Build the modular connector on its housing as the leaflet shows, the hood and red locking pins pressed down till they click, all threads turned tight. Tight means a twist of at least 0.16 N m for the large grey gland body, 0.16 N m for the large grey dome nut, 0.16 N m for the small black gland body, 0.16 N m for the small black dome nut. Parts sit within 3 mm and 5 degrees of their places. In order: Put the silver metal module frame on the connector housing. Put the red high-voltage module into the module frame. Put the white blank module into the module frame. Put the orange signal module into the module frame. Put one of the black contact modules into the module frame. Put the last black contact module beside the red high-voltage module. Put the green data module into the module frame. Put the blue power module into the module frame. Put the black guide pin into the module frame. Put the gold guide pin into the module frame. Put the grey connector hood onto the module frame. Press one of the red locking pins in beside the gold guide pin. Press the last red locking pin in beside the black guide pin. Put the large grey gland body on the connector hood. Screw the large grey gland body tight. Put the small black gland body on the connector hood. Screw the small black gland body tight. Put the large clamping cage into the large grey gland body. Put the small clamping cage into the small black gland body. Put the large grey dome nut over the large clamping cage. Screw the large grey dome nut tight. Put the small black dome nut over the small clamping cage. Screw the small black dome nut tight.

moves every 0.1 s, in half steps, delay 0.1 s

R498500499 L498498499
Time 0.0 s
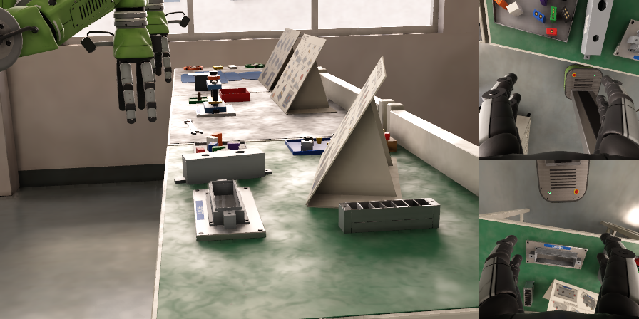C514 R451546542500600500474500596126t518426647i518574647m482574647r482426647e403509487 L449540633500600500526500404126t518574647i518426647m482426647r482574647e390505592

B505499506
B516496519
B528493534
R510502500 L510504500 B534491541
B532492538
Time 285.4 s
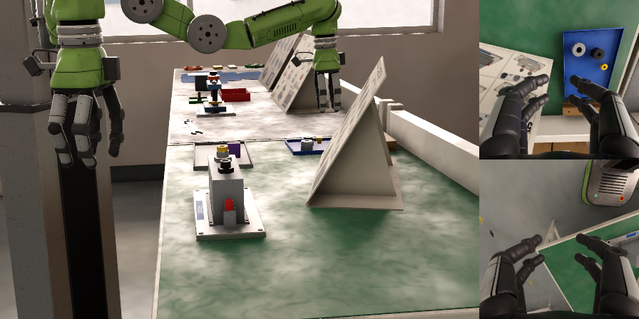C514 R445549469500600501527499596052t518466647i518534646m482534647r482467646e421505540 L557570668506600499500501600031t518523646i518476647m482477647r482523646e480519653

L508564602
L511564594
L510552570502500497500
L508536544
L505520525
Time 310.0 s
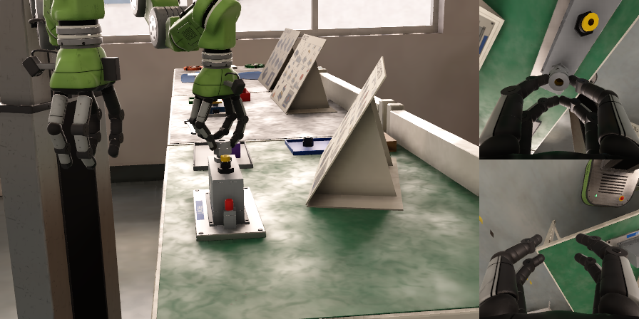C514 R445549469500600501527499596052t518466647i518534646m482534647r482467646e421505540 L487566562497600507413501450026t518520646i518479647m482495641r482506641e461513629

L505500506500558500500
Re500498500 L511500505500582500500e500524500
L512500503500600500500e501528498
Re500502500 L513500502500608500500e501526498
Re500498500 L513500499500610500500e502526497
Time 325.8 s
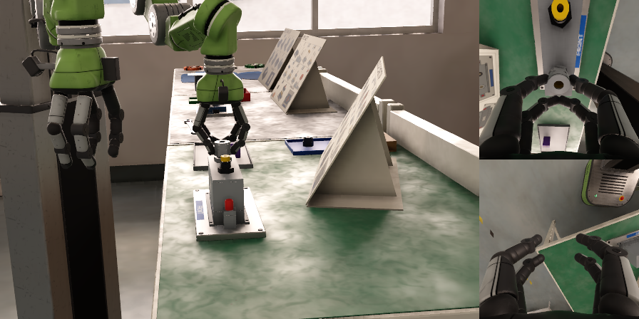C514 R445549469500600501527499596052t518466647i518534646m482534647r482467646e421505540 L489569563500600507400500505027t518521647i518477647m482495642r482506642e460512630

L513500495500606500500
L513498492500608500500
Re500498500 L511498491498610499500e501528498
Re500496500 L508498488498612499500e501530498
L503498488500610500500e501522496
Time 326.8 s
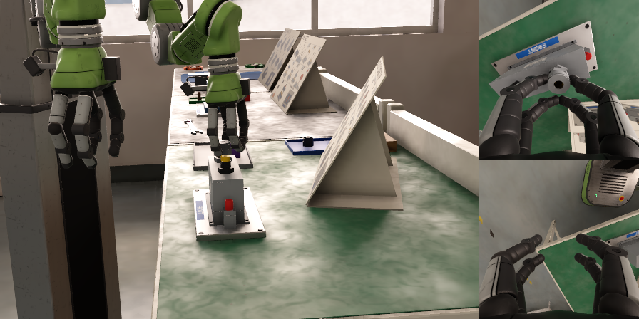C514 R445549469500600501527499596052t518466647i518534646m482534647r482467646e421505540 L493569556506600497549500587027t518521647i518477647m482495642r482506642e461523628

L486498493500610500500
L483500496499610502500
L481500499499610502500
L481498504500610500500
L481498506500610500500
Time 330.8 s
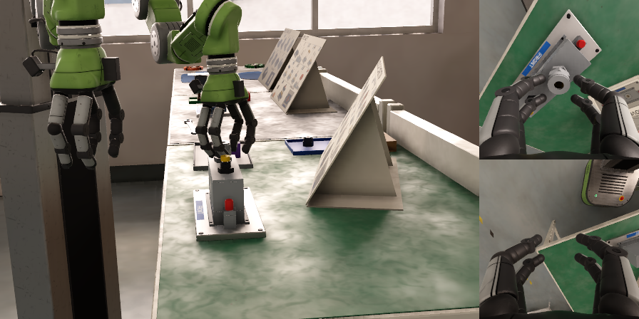C514 R445549469500600501527499596052t518466647i518534646m482534647r482467646e421505540 L493569556505600497554500584042t519529647i518471647m482471646r482529647e461520628

L502498518498390499500
L499498519500390500500
L495498518500390500500
L493498517500390500500
L490500515500392500500
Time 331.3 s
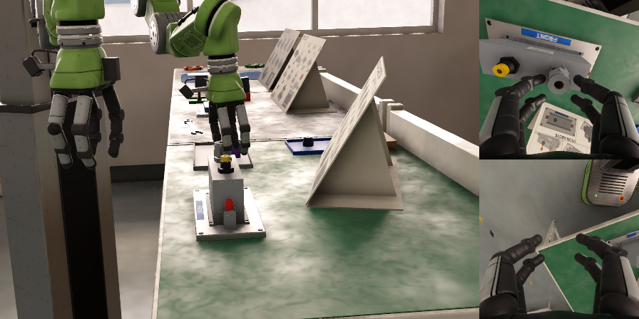C514 R445549469500600501527499596052t518466647i518534646m482534647r482467646e421505540 L493569560506600503454500589042t519529647i518471647m482471646r482529647e460514629

L488500514500390500500
L486498510500390500500e500490500
L486498507500394500500e500500500
L487500505500410500500e500502500
L488498504500430500500
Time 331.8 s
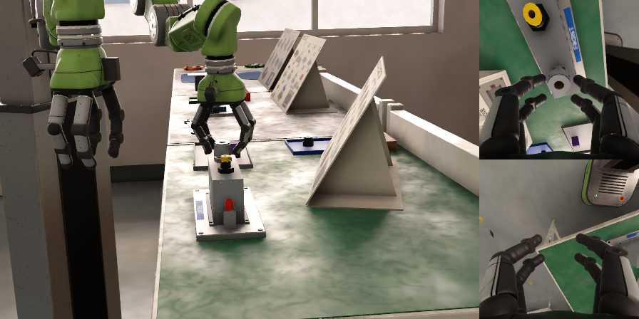C514 R445549469500600501527499596052t518466647i518534646m482534647r482467646e421505540 L490569562501600507400500510042t519529647i518471647m482471646r482529647e460511629

L493500503500460500500
L498500503500486500500
L499498502
hold
Lt500497500i500503500m500502500r500497500
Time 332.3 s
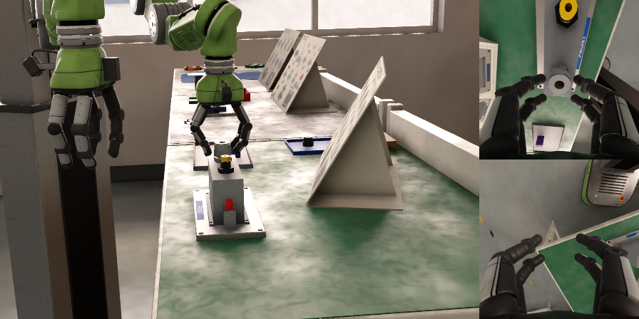C514 R445549469500600501527499596052t518466647i518534646m482534647r482467646e421505540 L489569562499600507401500484042t519529647i518471647m482471646r482529647e460510629

Lt500491500i500509500m500508500r500492500
Lt500487500i500513500m500511500r500488500
Lt500495500i500504500m500508500r500493500
Lt500496498i500508497m500505498r500495498
Lt500489495i500518493m500511495r500488495
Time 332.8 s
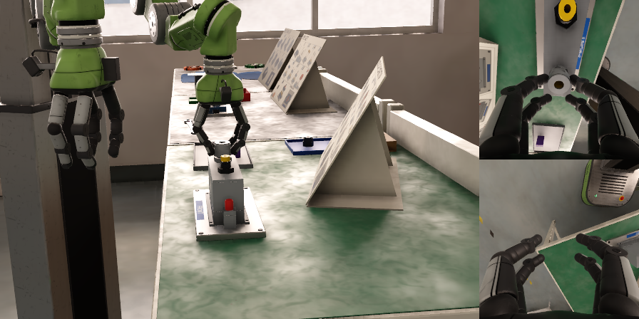C514 R445549469500600501527499596052t518466647i518534646m482534647r482467646e421505540 L488569562499600507401500484030t519522647i518477648m482481646r482518646e460510629

Lt500483492i500526488m500519491r500481490
Lt500484493i500525489m500515493r500484492
L501498503500504500500t500481493i500527489m500511496r500489496e500506500
Re500500500 L503498502498528499500m500508498r500492498e500514500
L506496502498556499500
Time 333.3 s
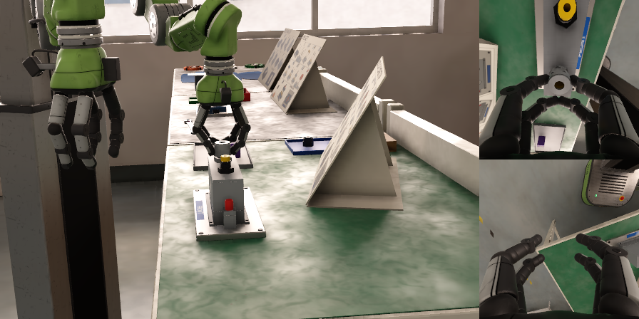C514 R445549469500600501527499596052t518466647i518534646m482534647r482467646e421506540 L489569562500600507400500493027t519521646i518478646m482493641r482505641e460512630

L510498500500582500500
L514498497500600500500
L513498495500608500500
L510498492500610500500
Re500498500 L507498490500610500500e501528498
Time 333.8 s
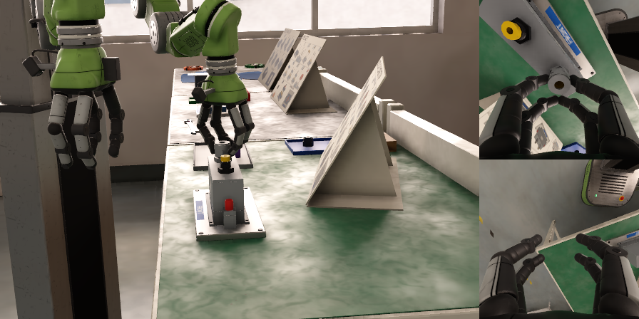C514 R445549469500600501527499596052t518466647i518534646m482534647r482467646e421505540 L493569561505600505433500574027t519521646i518478646m482494642r482505641e461517629

L505498489500610500500
L502498487500610500500
L499498487499610502500
L496498488499610502500
L493498488500608500500
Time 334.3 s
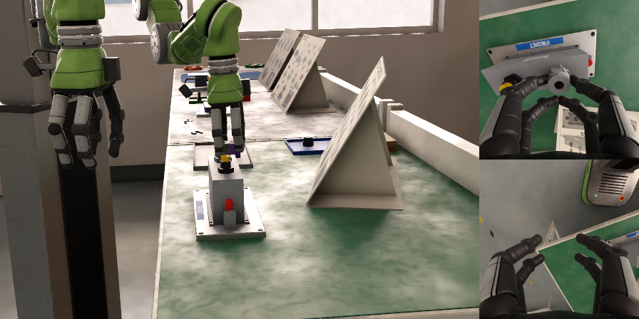C514 R445549469500600501527499596052t518466647i518534646m482534647r482467646e421505540 L494570557506600498529500596027t519521646i518478646m482494642r482505641e461522628

L488498489500610500500
L486498493500610500500
Re500498500 L485498494500610500500e502520497
L482498498500612500500
L482498502499610502500
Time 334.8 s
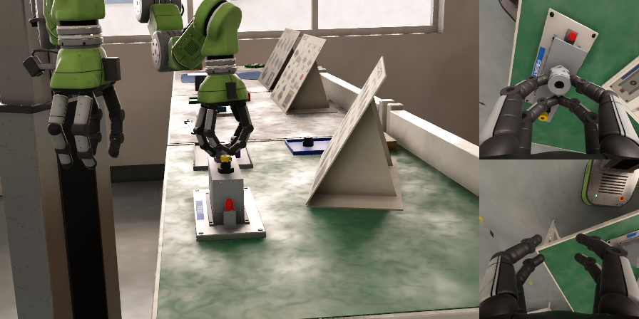C514 R445549469500600501527499596052t518466647i518534646m482534647r482467646e421505540 L490570554502600494597500523027t519521646i518478646m482494642r482505641e461527627

L482498505499610502500
L483498508500610500500
L485498511500610500500
L487498513500610500500
L490498515500608500500
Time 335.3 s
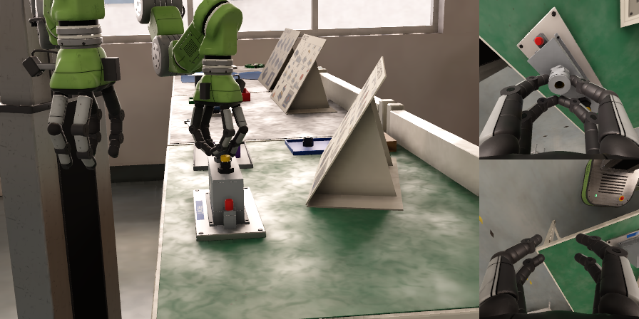C514 R445549469500600501527499596052t518466647i518534646m482534647r482467646e421505540 L486570555495600495569500428027t519521647i518478646m482494642r482505641e461529627

L492498519501610498500
L495498518501606498500e501496498
L499498516500592500500e501494498
L500498514500570500500
L499498509500538500500
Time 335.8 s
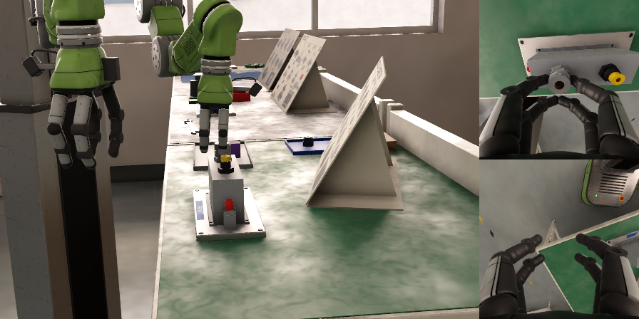C514 R445549469500600501527499596052t518466647i518534646m482534647r482467646e421505540 L485570559493600501488500401027t519522647i518479646m482494642r482505641e461529627

L499498504
L501498503500502500500
hold
hold
L501498503500502500500t500485495i500520493m500506497r500494497
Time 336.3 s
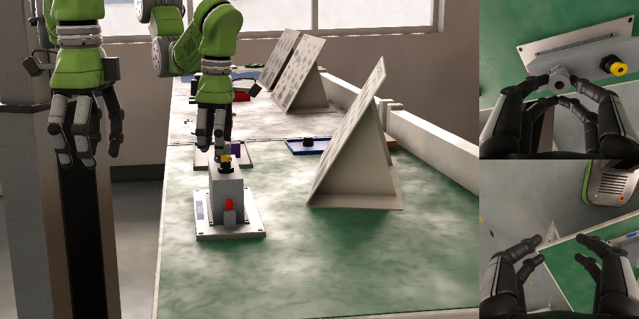C514 R445549469500600501527499596052t518466647i518534646m482534647r482467646e421505540 L485570559493600501482500402027t519521647i518479646m482494642r482505641e462529627

L499498504500504500500t500495498i500507498m500502499r500498499
L498498503501500498500t500501500i500499500m500499500r500501500
L499498502501496498500t500501500i500499500m500499500r500501500
Lt500501500i500498500m500498500r500502500
Lt500502500i500498500m500498500r500502500
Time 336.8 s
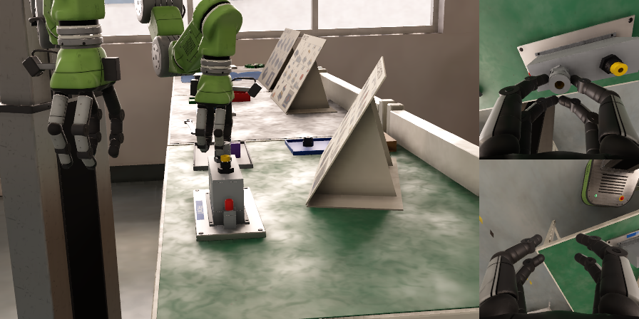C514 R445549469500600501527499596052t518466647i518534646m482534647r482467646e421505540 L485570559493600502482501402032t519524647i518476647m482492642r482507642e462529626

Lt500505499i500495499m500492501r500508501
L498500503500496500500t500507499i500494499m500485503r500516503
L498500499500474500500t500503500i500497500m500484504r500517504
L499498494500446500500m500488503r500513503
L500498493498418499500r500507502
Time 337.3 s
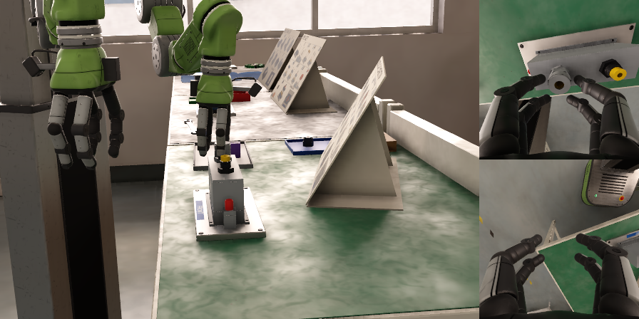C514 R445549469500600501527499596052t518466647i518534646m482534647r482467646e421505540 L485570558493600501503501400043t519530647i518471646m482475646r482525646e462528626

L502498489498400499500m500496501r500504501
L505500489500394500500
L507500490500392500500
L510498492498392499500
L513498495498392499500
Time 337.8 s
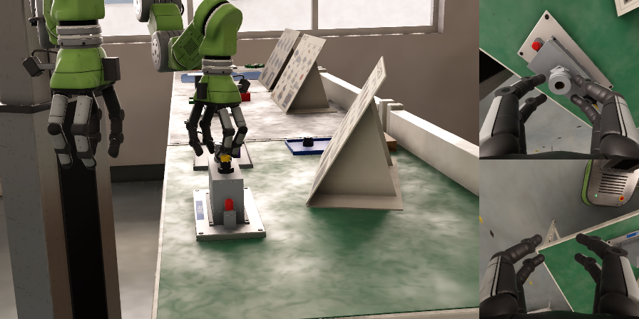C514 R445549469500600501527499596052t518466647i518534646m482534647r482467646e421505540 L487570554496600495585500447042t519529647i518471647m482471647r482528647e461526627

L514498497498392499500
L513498502500392500500
L514498505500392500500e499494502
L514498507498392499500
L512500511498392499500
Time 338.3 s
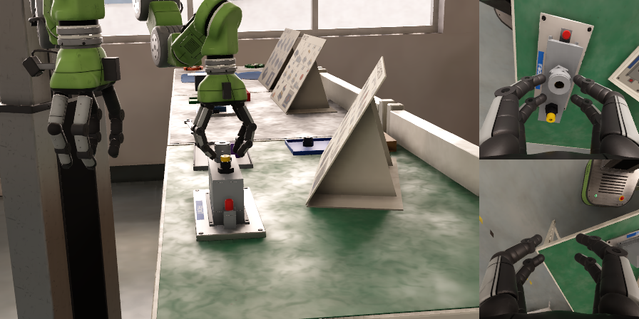C514 R445549469500600501527499596052t518466647i518534646m482534647r482467646e421505540 L491570554503600494589500545042t519529647i518471647m482471647r482528647e461523628

L509500511500392500500
L507498514500392500500
L506498516500392500500
L503498517500392500500
L500498517500392500500
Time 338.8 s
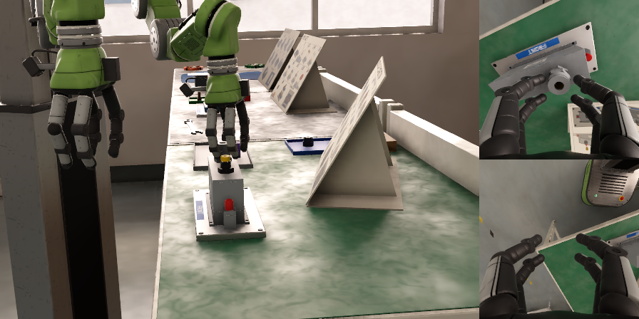C514 R445549469500600501527499596052t518466647i518534646m482534647r482467646e421505540 L494570558507600500509500600042t519529647i518471647m482471647r482528647e461518629

L496500519498392499500e498488503
L493500517498390499500
L490498515500392500500
L488498514500392500500
L488498511500392500500
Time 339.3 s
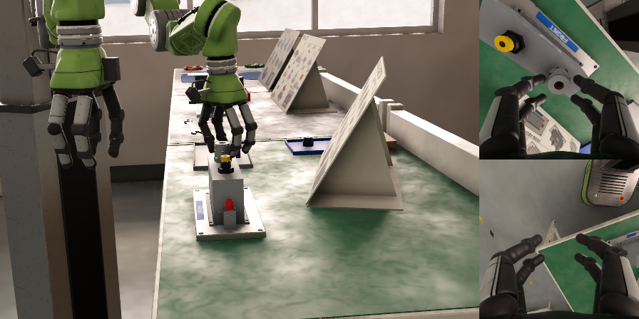C514 R445549469500600501527499596052t518466647i518534646m482534647r482467646e421505540 L492570562504600506420500560042t519529647i518471647m482471647r482528647e460513629

L484498509500392500500e500486500
L484500506500390500500e500498500
L485500504500394500500e500504500
L487498501500410500500
L490498500500430500500
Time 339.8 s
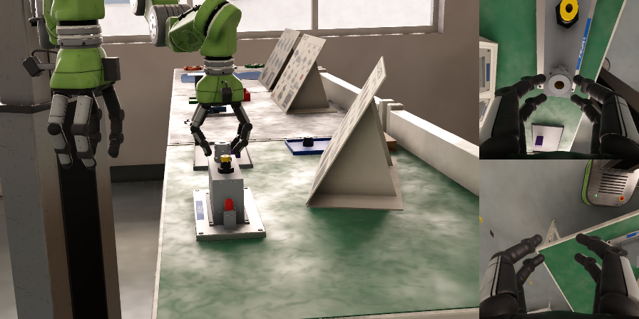C514 R445549469500600501527499596052t518466647i518534646m482534647r482467646e421505540 L488569562498600507405500468042t519529647i518471647m482471647r482528647e460511629

L493500500500460500500
hold
hold
hold
Lt500494500i500506500m500506500r500494500
Lt500489500i500511500m500512500r500489500
